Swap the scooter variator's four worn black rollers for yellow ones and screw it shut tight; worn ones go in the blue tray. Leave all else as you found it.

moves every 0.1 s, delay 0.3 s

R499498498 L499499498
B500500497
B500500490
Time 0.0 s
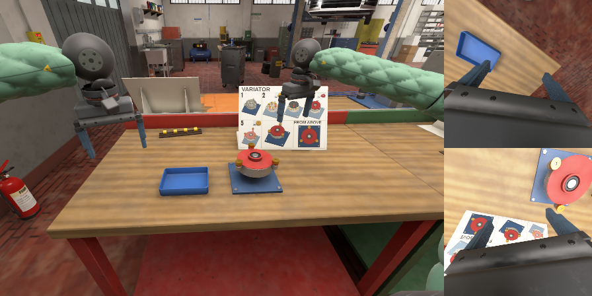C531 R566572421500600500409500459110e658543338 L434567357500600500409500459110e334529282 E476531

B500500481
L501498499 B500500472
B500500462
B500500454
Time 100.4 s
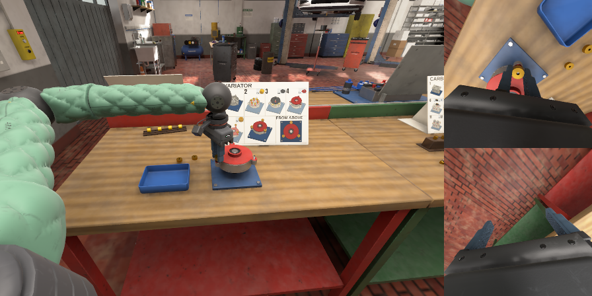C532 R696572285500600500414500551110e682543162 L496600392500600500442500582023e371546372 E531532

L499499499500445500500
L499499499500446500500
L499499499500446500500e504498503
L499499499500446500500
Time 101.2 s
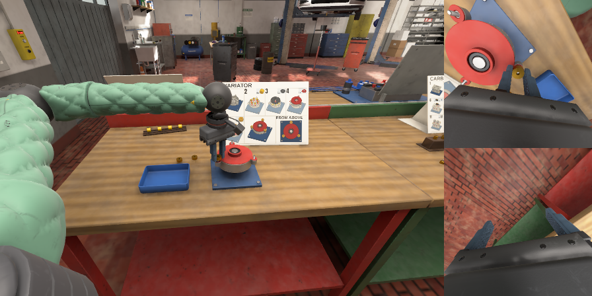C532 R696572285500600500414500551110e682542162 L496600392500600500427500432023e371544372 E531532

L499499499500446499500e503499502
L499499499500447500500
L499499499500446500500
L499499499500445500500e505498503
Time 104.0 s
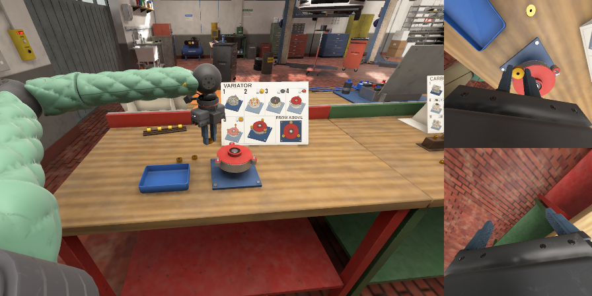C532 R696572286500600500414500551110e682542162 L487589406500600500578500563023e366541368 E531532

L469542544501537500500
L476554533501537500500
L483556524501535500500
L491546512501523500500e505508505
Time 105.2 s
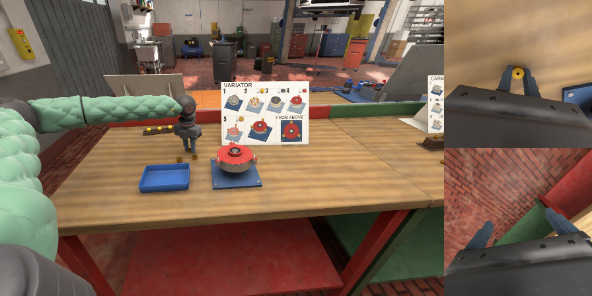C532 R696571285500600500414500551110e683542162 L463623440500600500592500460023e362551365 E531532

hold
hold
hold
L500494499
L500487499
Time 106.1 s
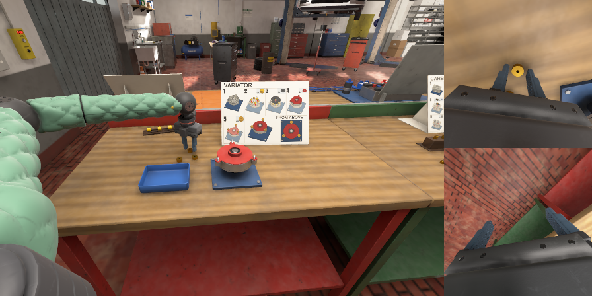C532 R696571285500600500414500551110e683542162 L463621440500600500592500460036e362550365 E531532

L534451472e517481512
L542463466500500500500
L546478464
L548491463
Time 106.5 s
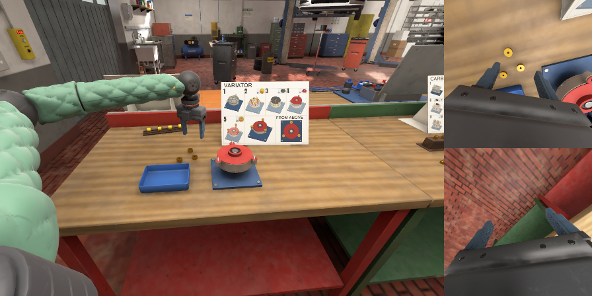C532 R696571285500600500414500551110e683543162 L471598434500600500592500460072e363546366 E531532

L548498462e531489520
L546499462
L541498466
L533500472
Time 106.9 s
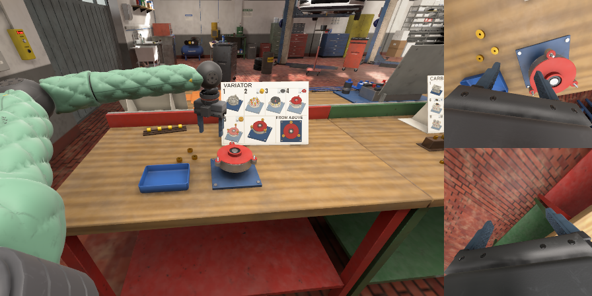C532 R696572286500600500414500551110e682542162 L491590418500600500592500460072e372541372 E531532

L524506480
L514516488e516501509
L505522494
L500521498
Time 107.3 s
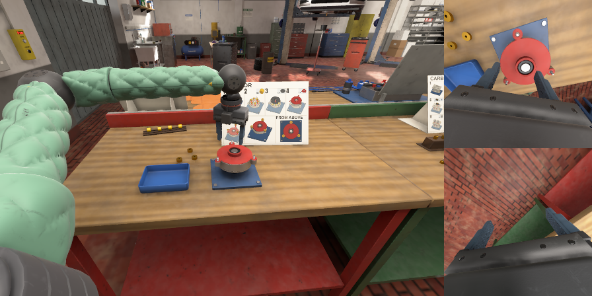C532 R696572285500600500414500551110e682542162 L508590405500600500592500460072e383537379 E531532

L499515499500501500460
L499506500500501500460
L499500500500500499460
L498498499500499499460
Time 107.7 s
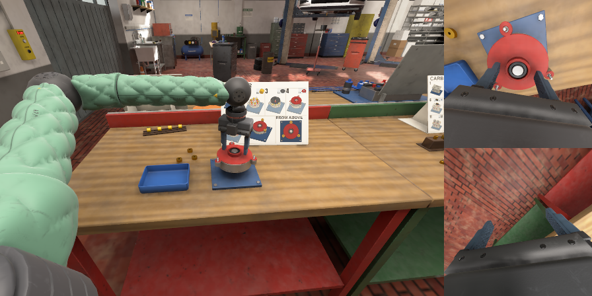C532 R696572285500600500414500551110e682542162 L511600402500600500592500460072e386539380 E531532

L498499499500500500490
L499499500500500500490
L499499500500500500490
hold
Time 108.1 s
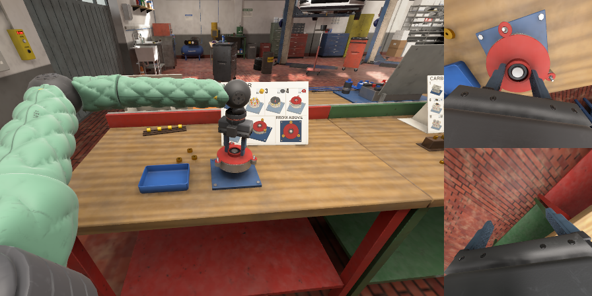C532 R696572285500600500414500551110e682542162 L511600402500600500592500460051e386539380 E531532

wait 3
L499491499
L498482500
L496474501
L492470502
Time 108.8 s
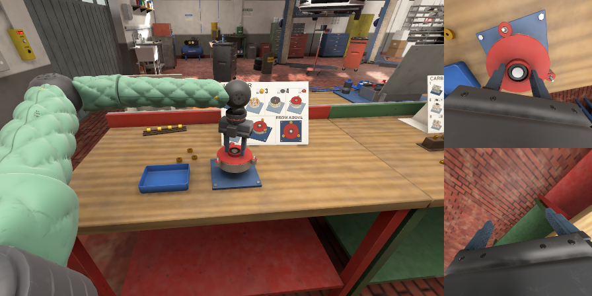C532 R696572285500600500414500551110e682542162 L511601402500600500591500459051e386539381 E531532

L483479507e492495495
L471491514e484500491
L459497520e474507486
L451499524e470510483
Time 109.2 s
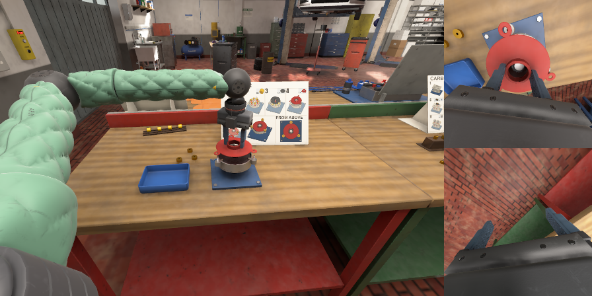C532 R696572285500600500414500551110e682542162 L510593403500600500591500459051e385537379 E531532

L446499526e469512481
L445498527e472510481
L445499527e474509481
L444499527
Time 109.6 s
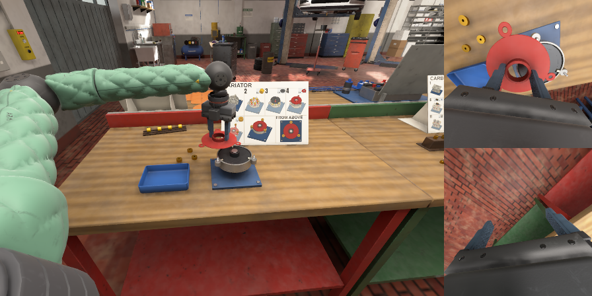C532 R696572285500600500414500551110e682542162 L497589410500600500591500459051e373539373 E531532

L444498527
L444499528
L446505527
L446513526
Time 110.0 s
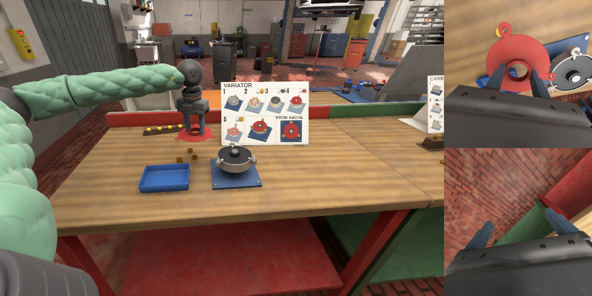C532 R696571285500600500414500551110e683542162 L470589423500600500591500459051e359544362 E531532

L450528524
L454543522
L465552517e495506493
L476553512
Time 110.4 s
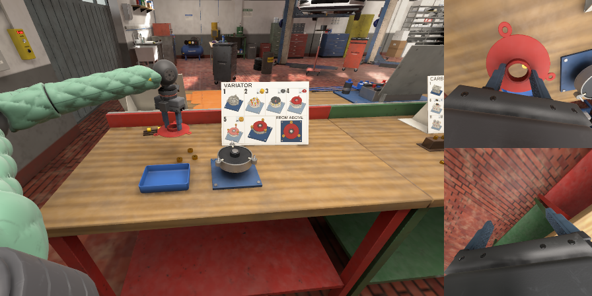C532 R697571286500600500414500551110e683542162 L446592436500600500591500459051e350549354 E531532

L487542506
L495530501
L500516499
L501506498
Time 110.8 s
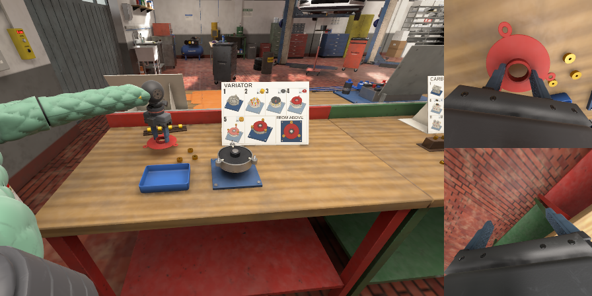C532 R697571286500600500414500551110e683542162 L431614444500600500591500460051e346553349 E531532

L501500498
hold
hold
hold
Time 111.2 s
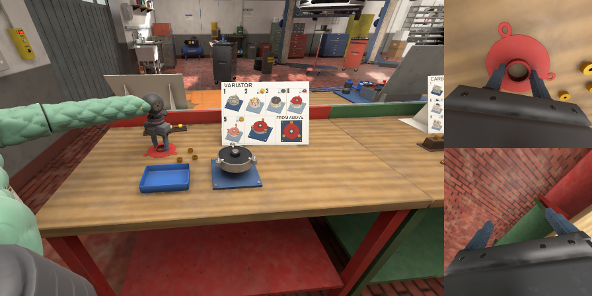C532 R697571286500600500414500551110e683542162 L429623445500600500591500459051e346554349 E531532

L500498499
hold
hold
hold
L500499499500500500515
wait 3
L500495499
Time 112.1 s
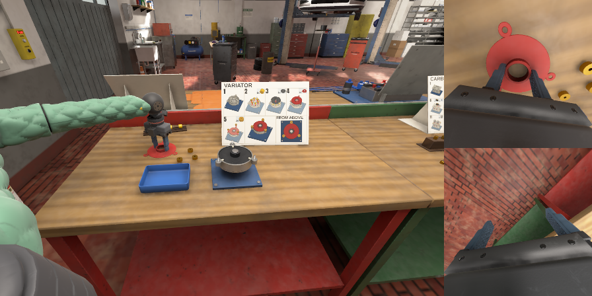C532 R697571286500600500414500551110e683542162 L429623445500600500591500460051e346554349 E531532

L501487499
L504475498500500499492
L510459494
L518446489
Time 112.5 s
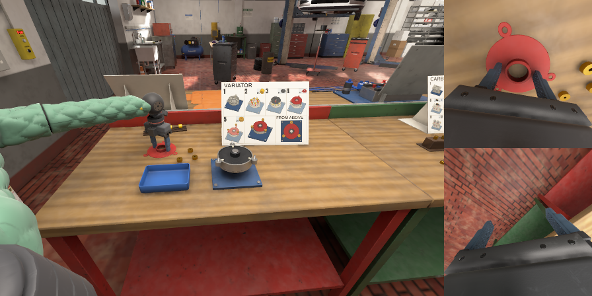C532 R697571286500600500414500551110e683542162 L429623445500600500591500460066e346554349 E531532

L530442483
L542448478
L552464474e522484522
L555481472
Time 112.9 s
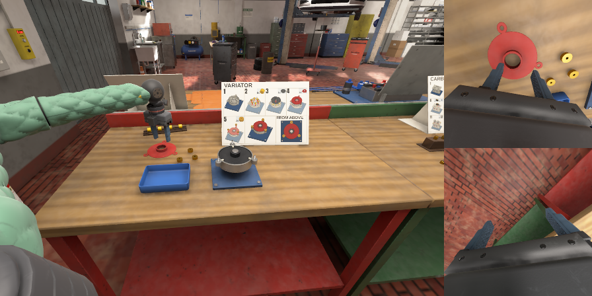C532 R697571286500600500414500551110e683542162 L434606442501600500591499459058e347552350 E531532

L554491471
L555497470
L556499470500500500500
L556499470e533488527
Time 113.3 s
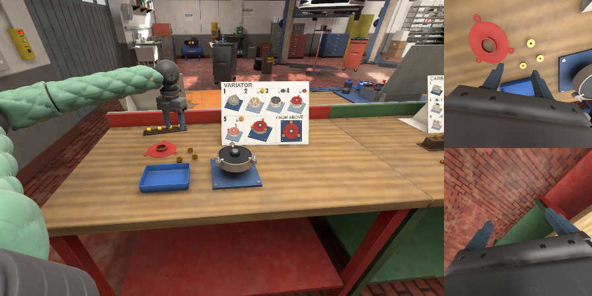C532 R697571286500600500414500551110e683542163 L454590432500600500591500460058e353547357 E531532

L555499471e534486526
L554498471e539487527
L554499471e541490527
L551499472e541491525
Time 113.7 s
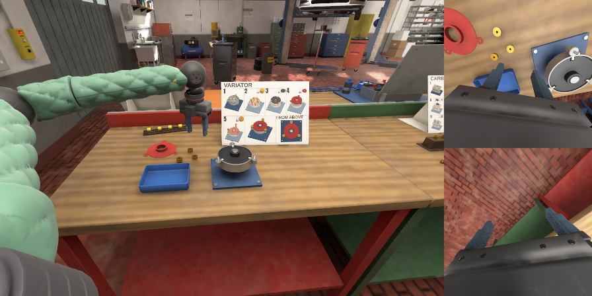C532 R697571286500600500414500551110e683542162 L476590421500600500591500460058e364543366 E531532

L542499477e537492521
L531504483
L517515490
L507524495
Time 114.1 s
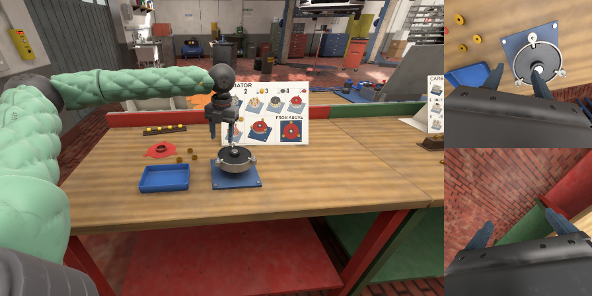C532 R696572285500600500414500551110e682542162 L502590408500600500591501460058e379538376 E531532

L501524498
L499519500500500499460
L498509500500500500460
L499501499500500500460
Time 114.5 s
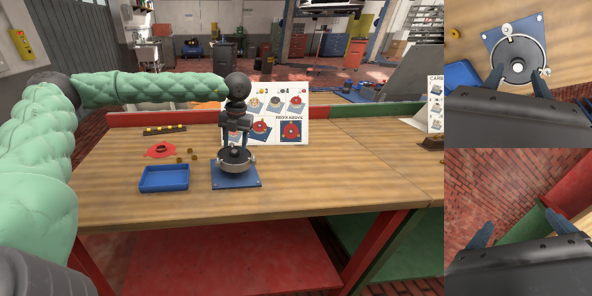C532 R696572285500600500414500551110e682542162 L511597403500600500591500460058e386539381 E531532

L499498499500500500460
L500498499500500499490
L500498499500500499490
L500498499500500499490
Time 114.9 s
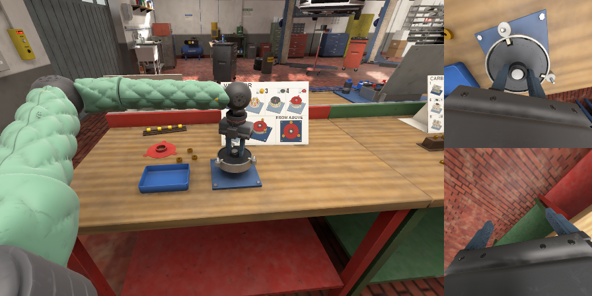C532 R696572285500600500414500551110e682542162 L511602402500600500592500460038e387541381 E531532

hold
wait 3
L500489499
L500479499e505491501
L502468499
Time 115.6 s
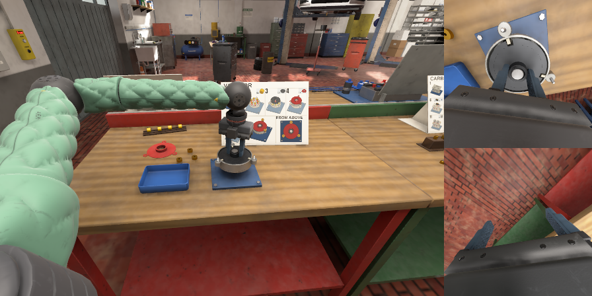C532 R696572285500600500414500551110e682542162 L511602402500600500592500460038e387541381 E531532

L507464500
L518474503
L529489506
L543497510
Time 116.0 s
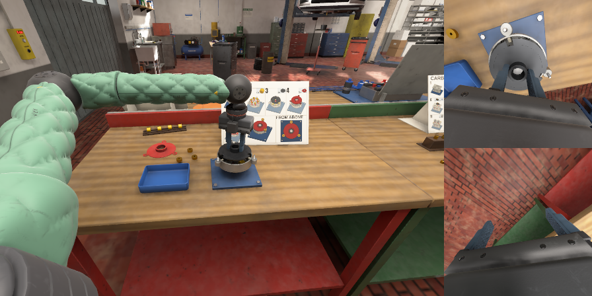C532 R696571285500600500414500551110e682542162 L512595402500600500592500460038e387537380 E531532

L553499512e559493521
L557502512e564494520
L556507511e562499517
L550523510e557507514
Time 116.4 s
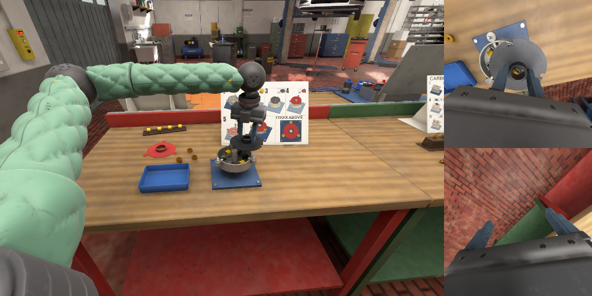C532 R696571285500600500414500551110e682542162 L522588405500600500592500460038e399534386 E531532

L543540509
L531552507
L519557505
L507546502
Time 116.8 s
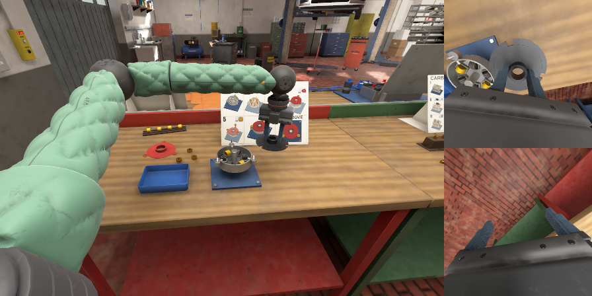C532 R696572285500600500414500551110e681543162 L546592410500600500592500460038e423533392 E531532

L500531500
L497516499
L497507499
Le509501501
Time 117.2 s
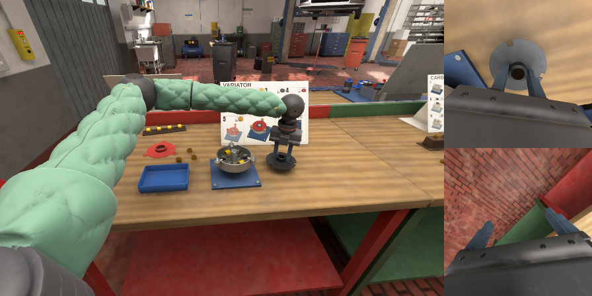C532 R695572285500600500414500551110e681542161 L559617412500600500592500460038e434543395 E531532

L499499500
hold
hold
L499499499500500500514
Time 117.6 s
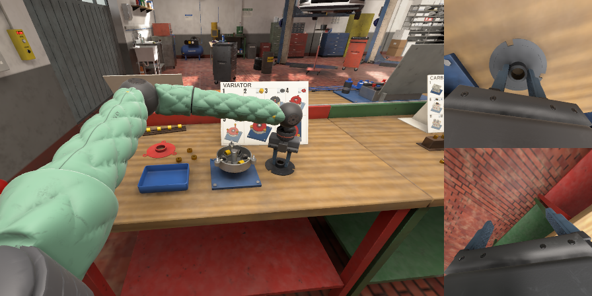C532 R696571285500600500414500551110e682542161 L559622413500600500592500460038e434545396 E531532

L499498499
L499490499
L497478499500500500490
L490461499500501500471
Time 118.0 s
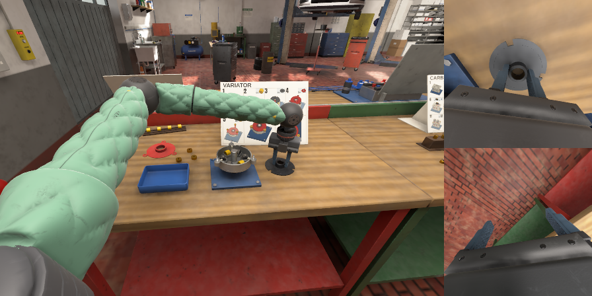C532 R696572285500600500414500551110e682542162 L559623413500600500592500460038e435545396 E531532

L480448499
L466441499e472477493
L454445498
L443462498
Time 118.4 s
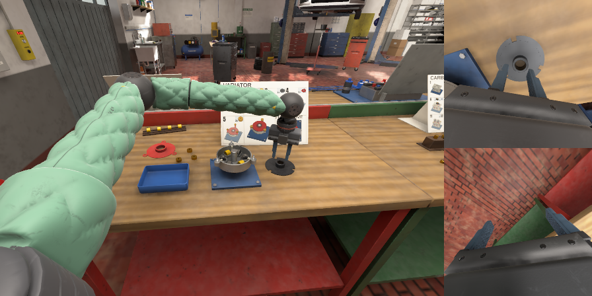C532 R696572285500600500414500551110e681542161 L557614412500600500591500459039e432541395 E531532

L438481498499501500500
L440492499
L448499499e460504486
L462508498500501501500e473506490
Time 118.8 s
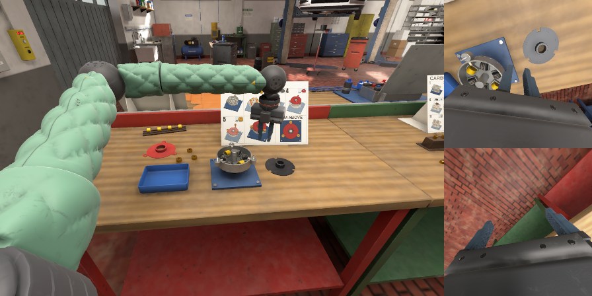C532 R696572285500600500414500551110e682542162 L536591412500600501591500459022e414533391 E531532

L477515498e485508495
L488522499
L495521500
L497515500
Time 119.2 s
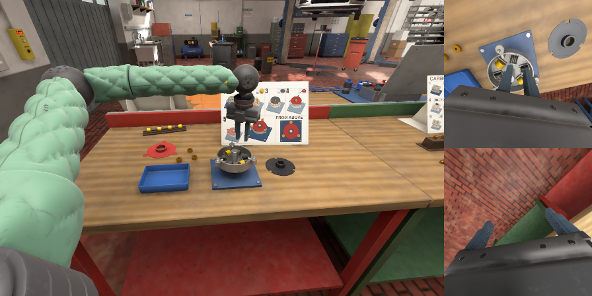C532 R696571285500600500414500551110e682542162 L517592411500600500590500457022e394535384 E531532

L498507500
hold
L499499499
hold
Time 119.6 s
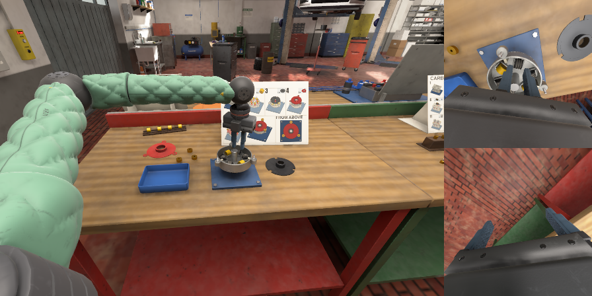C532 R696572285500600500414500551110e682542162 L515601411500600500590500457022e391539383 E531532

hold
hold
hold
L497499500
hold
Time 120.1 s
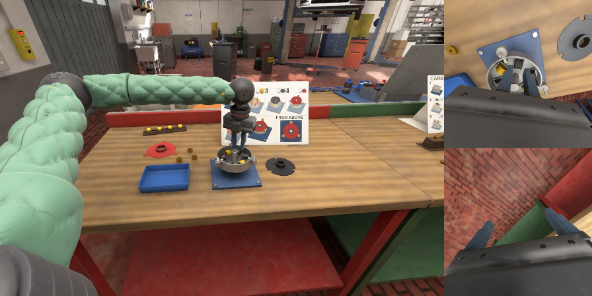C532 R696572285500600500414500551110e682542162 L515601411500600500590500457022e391539383 E531532

hold
hold
L499504500
L498508500
L498510500
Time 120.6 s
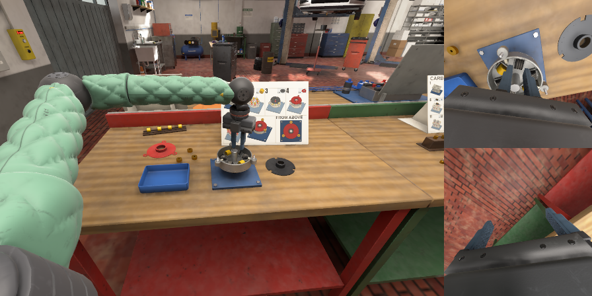C532 R696572285500600500414500551110e682542162 L515601411500600500590500457022e391539383 E531532

L498509499
L499507499
L499504500500500500477
hold
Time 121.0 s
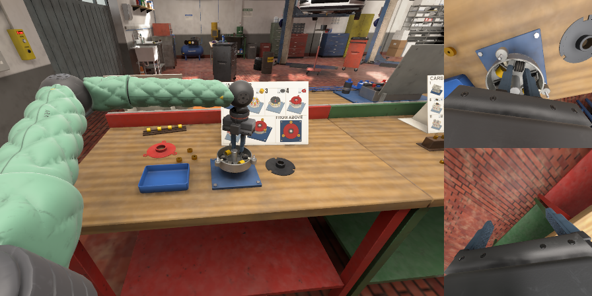C532 R696572285500600500414500551110e682542162 L515604411500600500590500457022e391540383 E531532

hold
hold
hold
hold
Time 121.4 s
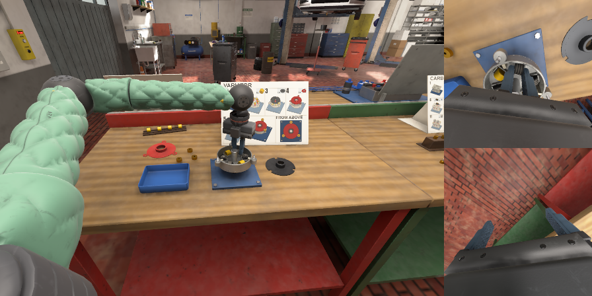C532 R696572285500600500414500551110e682542162 L515606411499600500590500457017e391541383 E531532

L498491499
L498480499
L498464500
L497454499e505484500
L492463497500497500500e498485497
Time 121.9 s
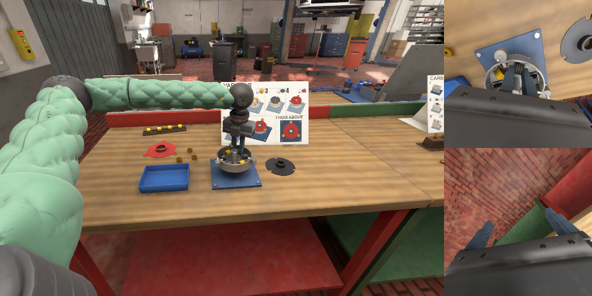C532 R696572285500600500414500551110e682542162 L515604411500600500590500457017e391541383 E531532

L484480495500495500500
L469493492500493500500
L456497488499492500500
L445499485499492499500
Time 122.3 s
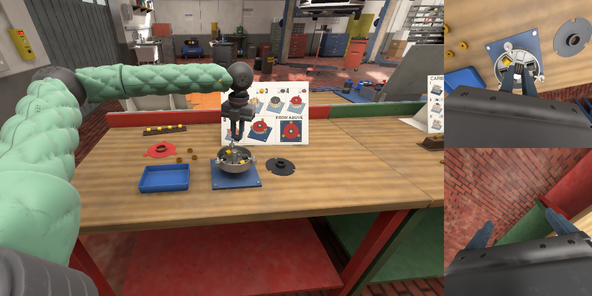C532 R696572285500600500414500551110e682542162 L513590411500600500591500459017e390535382 E531532

L440500483500492500500
L438505482500491500500
L440513483500491500500
L444530485499492501500
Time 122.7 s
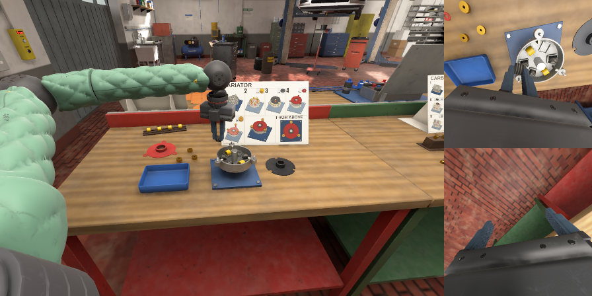C532 R696571285500600500414500551110e682542162 L493588405501600500596500471017e373539373 E531532

L451543486499492501500
L464540490500493500500
L475531493500494500500
L487518495500496500500
